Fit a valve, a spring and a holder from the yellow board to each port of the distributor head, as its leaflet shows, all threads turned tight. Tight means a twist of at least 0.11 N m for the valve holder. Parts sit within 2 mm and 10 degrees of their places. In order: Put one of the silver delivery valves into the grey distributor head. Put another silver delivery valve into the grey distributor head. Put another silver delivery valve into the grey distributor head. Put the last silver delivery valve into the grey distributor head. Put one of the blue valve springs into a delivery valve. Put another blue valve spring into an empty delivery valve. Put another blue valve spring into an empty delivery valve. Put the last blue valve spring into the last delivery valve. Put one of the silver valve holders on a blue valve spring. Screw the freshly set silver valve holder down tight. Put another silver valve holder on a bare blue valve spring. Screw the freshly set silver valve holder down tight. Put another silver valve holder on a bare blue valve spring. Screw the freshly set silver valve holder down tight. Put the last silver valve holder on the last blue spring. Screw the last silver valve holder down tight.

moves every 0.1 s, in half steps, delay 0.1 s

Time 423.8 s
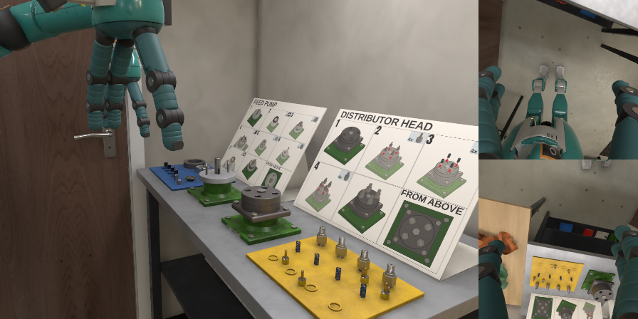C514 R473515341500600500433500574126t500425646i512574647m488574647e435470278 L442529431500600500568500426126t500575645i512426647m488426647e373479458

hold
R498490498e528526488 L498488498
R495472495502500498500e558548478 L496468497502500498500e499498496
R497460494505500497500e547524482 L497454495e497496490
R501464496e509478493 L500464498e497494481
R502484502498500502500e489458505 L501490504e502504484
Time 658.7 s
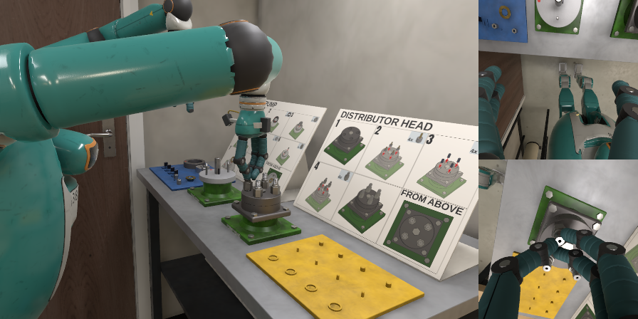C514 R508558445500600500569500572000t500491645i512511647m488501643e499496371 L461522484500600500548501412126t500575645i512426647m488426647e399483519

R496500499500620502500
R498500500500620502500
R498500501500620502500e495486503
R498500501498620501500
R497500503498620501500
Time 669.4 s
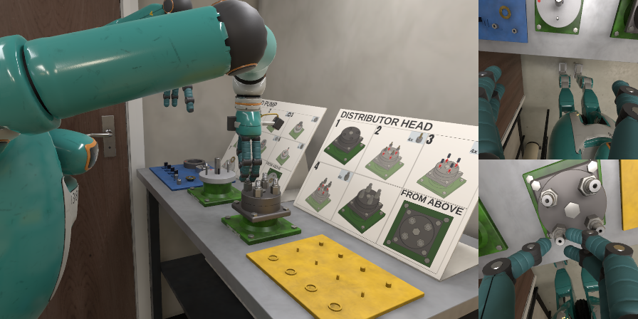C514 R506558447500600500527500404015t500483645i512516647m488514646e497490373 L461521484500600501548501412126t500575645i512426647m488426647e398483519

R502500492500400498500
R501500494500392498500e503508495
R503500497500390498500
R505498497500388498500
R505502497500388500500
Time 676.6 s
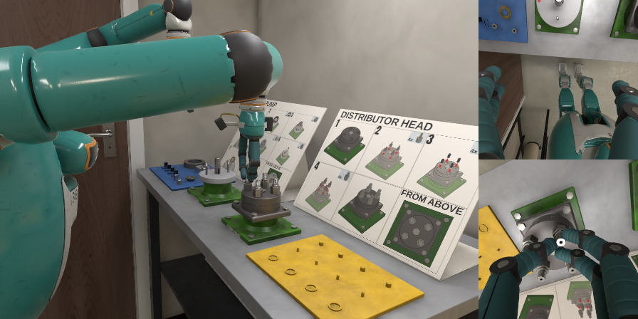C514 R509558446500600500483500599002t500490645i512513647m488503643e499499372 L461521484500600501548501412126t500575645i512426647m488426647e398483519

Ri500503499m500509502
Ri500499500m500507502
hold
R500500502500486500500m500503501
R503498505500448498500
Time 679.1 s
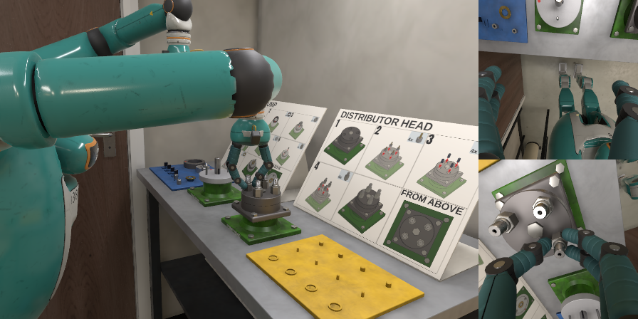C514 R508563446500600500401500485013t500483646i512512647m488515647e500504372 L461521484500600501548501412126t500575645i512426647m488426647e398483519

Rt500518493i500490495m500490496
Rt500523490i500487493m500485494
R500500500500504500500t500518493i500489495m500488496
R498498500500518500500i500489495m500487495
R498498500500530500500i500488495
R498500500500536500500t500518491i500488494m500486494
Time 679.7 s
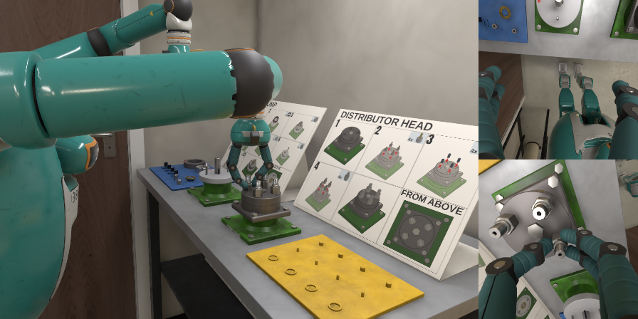C514 R508563446500600500400500490009t500486645i512510647m488514646e500504372 L461522484500600500548501412126t500575645i512426647m488426647e398483519

R498500500500536500500t500520490i500486493m500484493
R498498500500536500500t500522488i500484492m500483492
R498498500500536500500t500522489m500483493e500492502
R498498501500538502500
R498498501500538502500
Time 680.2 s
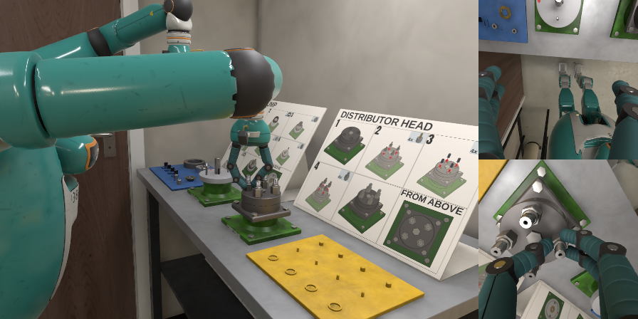C514 R508563446500600500403500523008t500487645i512510646m488513646e500504372 L461522484500600500548501412126t500575645i512426647m488426647e398483519

R498498501500536500500
R498498501500536500500
R500498502500538500500
R500498502500534500500
R500498502500526500500
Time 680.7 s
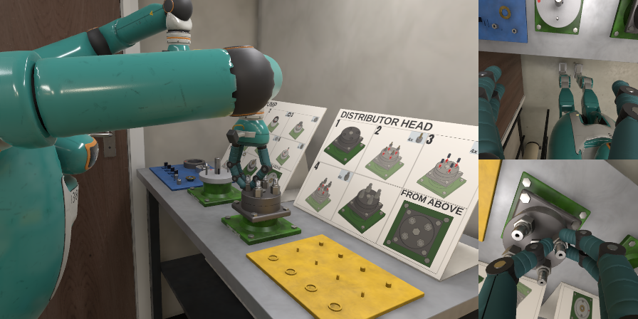C514 R508563446500600500416500554007t500487645i512509646m488513646e500504372 L461521484500600501548501412126t500575645i512426647m488426647e398483519

R499498504500518500500
R499498504500514500500
R499498504502512500500
R500500500500496500500
hold
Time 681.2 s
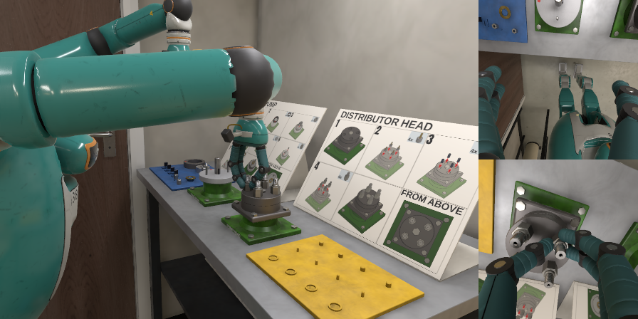C514 R508563446500600499426500567007t500487645i512508646m488513646e500504372 L461521484500600501548501412126t500575645i512426647m488426647e398483519

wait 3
Rt500512495i500492497m500490497
Rt500501500i500499500m500499500
Rt500499500i500501500m500501500
Rt500497500i500503500m500502500
Rt500497499i500504499m500503499
Rt500494500i500511500m500507500
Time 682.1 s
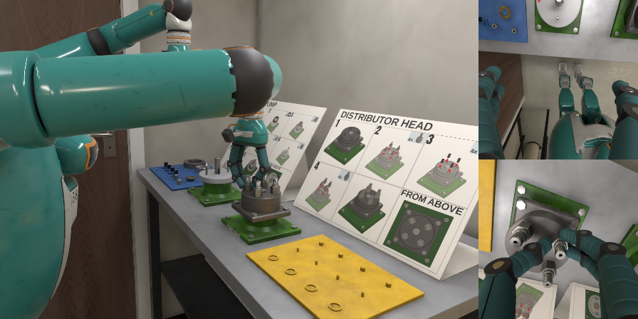C514 R508563446500600499423500564012t500484645i512510646m488516646e500504372 L461522484500600500548501412126t500575645i512426647m488426647e398483519

Rt500494500i500512500m500508500
Rt500496501i500512501
Rt500498500i500505500m500501500
Ri500500501
R500490500i500498500
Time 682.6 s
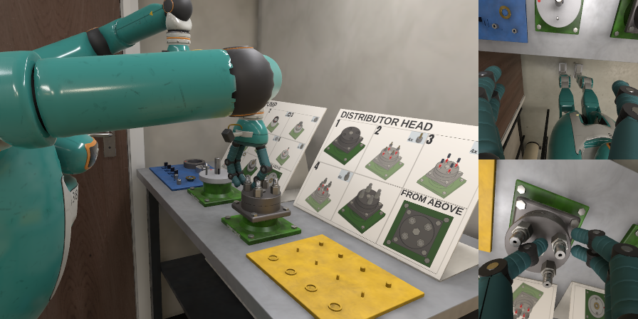C514 R508563446500600499424500564027t500479645i512523646m488523646e500504372 L461522484500600500548501412126t500575645i512426647m488426647e398483519

R500468500
R498442500
R495422497
R482416490
R462420479e496452481
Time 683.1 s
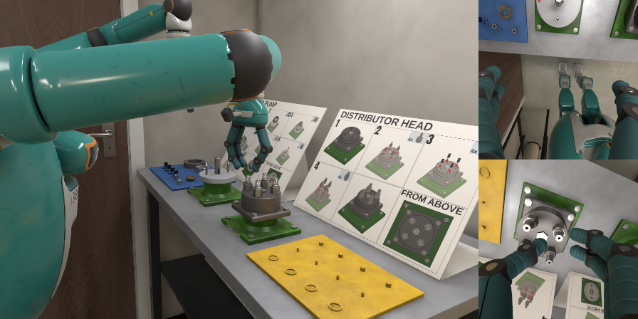C514 R507549445500600499424500565027t500478645i512521646m488522646e499499372 L461521484500600501548501412126t500575645i512426647m488426647e398483519

R446430469
R441438463
R444450466
R455462473
R469476482
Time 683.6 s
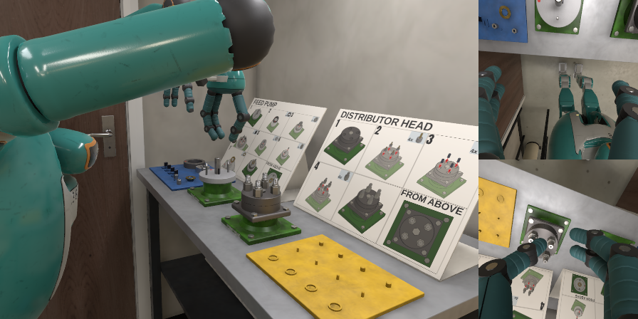C514 R493533438500600500424500565027t500478645i512521646m488522646e499488365 L461522484500600500548501412126t500575645i512426647m488426647e398483519

R485488492
hold
hold
hold
hold
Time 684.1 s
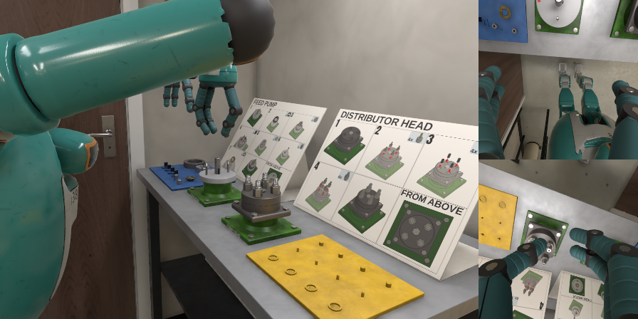C514 R490530436499600500424500565027t500478645i512521646m488522646e498486364 L461522484500600500548501412126t500575645i512426647m488426647e398483519

hold
hold
hold
hold
hold
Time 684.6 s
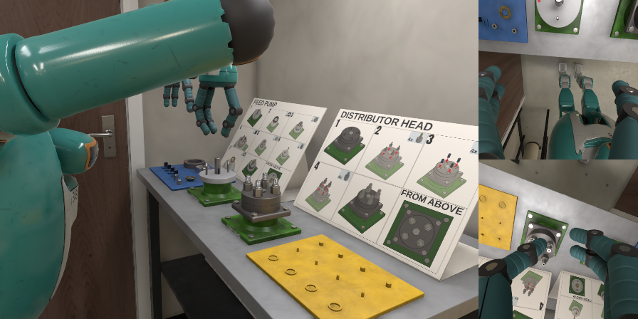C514 R490530436499600499424500565027t500478645i512521646m488522646e498486364 L461522484500600501548501412126t500575645i512426647m488426647e398483519

hold
hold
hold
hold
hold
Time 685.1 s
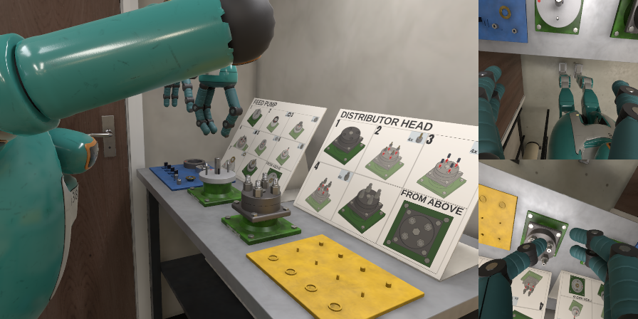C514 R490530436499600499424500565027t500478645i512521646m488522646e498486364 L461522484500600501548501412126t500575645i512426647m488426647e398483519

done
